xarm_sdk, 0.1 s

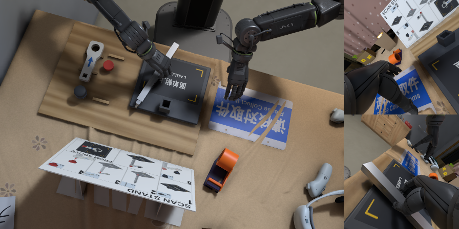R 486 -171 57, -1 0 -100, 32 95 0, 16, tips 15 25 104, 18 54 105, 4 53 105, -10 52 102, -23 49 92. L 543 62 118, 0 0 -100, -100 0 0, 81, tips 13 10 103, 18 -89 104, 3 -90 105, -11 -90 102, -24 -88 86. Base. Camera 1013 -186 1164, -31 6 -95, -8 99 9
right.set_servo_cartesian([485.9, -171.0, 57.1, -179.7, -0.6, 161.3])
right.set_gripper_position(166)
right.move_thumb(15.3, 25.2, 104.1)
right.move_index(18.1, 54.0, 105.4)
right.move_middle(3.7, 53.1, 104.7)
right.move_ring(-10.2, 52.1, 101.7)
right.move_little(-22.9, 49.3, 91.6)
left.set_servo_cartesian([542.9, 61.8, 117.8, 179.8, 0.1, -89.9])
left.set_gripper_position(850)
left.move_thumb(12.7, 10.3, 103.3)
left.move_index(17.7, -89.0, 104.3)
left.move_middle(3.3, -89.5, 105.2)
left.move_ring(-10.5, -90.1, 102.1)
left.move_little(-23.7, -87.9, 85.7)
base.move(0.0, 0.0, 0.0)

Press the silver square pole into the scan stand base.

right.set_servo_cartesian([490.7, -169.9, 100.7, -180.0, 1.2, 161.6])
right.set_gripper_position(3)
right.move_thumb(16.0, 57.5, 88.0)
right.move_index(16.9, 33.5, 97.0)
right.move_middle(4.1, 43.5, 100.6)
right.move_ring(-9.8, 49.2, 100.7)
right.move_little(-22.9, 48.7, 91.4)
left.set_servo_cartesian([542.7, 61.9, 117.9, 179.8, 0.0, -89.9])
base.move(-0.1, -0.2, 0.0)
